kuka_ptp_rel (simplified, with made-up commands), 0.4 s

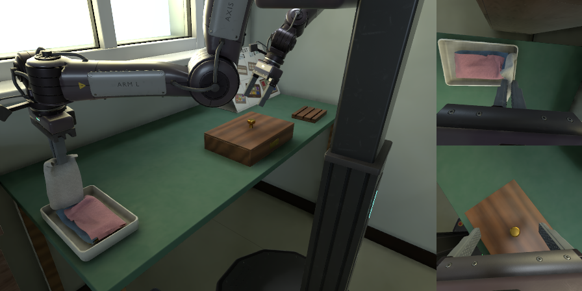R joints 11 80 -69 130 -16 -26 48, 274 -181 184, 27 38 -88, 82 -57 0, 110. L joints 8 1 42 88 -52 -89 96, 444 419 160, 13 -1 -99, 99 -7 13, 8. Torso joints 890. Base. Camera -196 668 482, 53 -72 -45, -81 -59 0

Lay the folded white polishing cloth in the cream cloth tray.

L: PTP_REL {A1 -3.50, A2 0.08, A3 0.06, A4 0.36, A5 0.35, A6 0.60, A7 -0.45}
L: GRIP(8.0)
